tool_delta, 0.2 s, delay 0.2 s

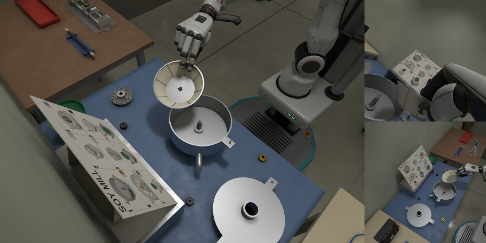R 48 637 691, -29 82 -49, -39 -57 -72, 0, tips 21 58 176, 33 76 179, 9 78 178, -15 61 80, -31 59 73. Base. Camera 888, 3 83 56, 100 -4 0

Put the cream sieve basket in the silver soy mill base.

R576517547495517480500t505521493i497486495m499488494r500500500l501500500 B500500500
